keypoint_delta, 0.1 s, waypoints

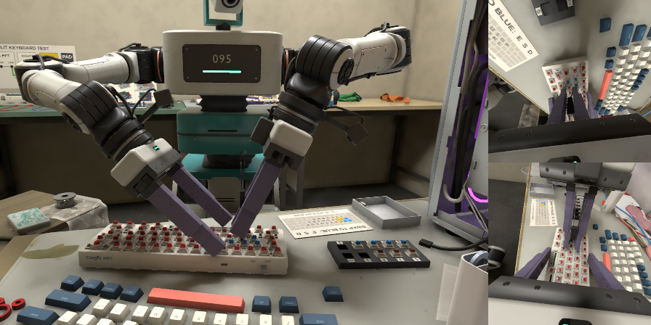R -36 231 440, 71 69 -9, -5 -8 -100, 93. L -2 221 437, -43 90 -5, -5 -8 -100, 16. Base. Camera 270, 0 27 96, 100 -1 0

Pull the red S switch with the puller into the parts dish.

R501510501496504500497503500 L497493499503503514502501484 B500500500
